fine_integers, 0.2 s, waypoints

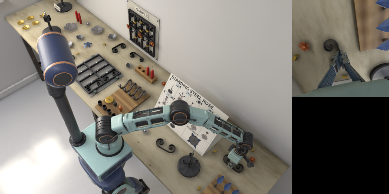R 485 -482 31, 0 0 -100, -100 -4 0, 2. Base. Camera -273 -629 1468, 40 45 -80, 74 -67 0
48524,-48156,3136,-22597,21817,56,204,0,0,0

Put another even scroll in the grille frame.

47754,-47772,6422,-22650,21771,34,0,6,-15,-1
